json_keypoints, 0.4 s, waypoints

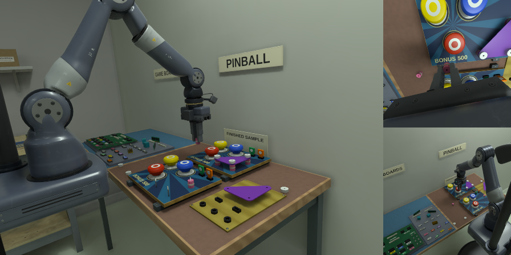R 512 -48 92, 1 0 -100, 16 -99 0, 16. Base. Camera 12 -725 312, 56 80 -21, 80 -59 -9
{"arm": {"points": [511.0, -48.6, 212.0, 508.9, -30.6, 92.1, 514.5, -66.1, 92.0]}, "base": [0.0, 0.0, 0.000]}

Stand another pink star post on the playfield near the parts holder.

{"arm": {"points": [391.2, -133.3, 208.8, 391.1, -123.1, 88.9, 392.1, -143.1, 88.8]}}
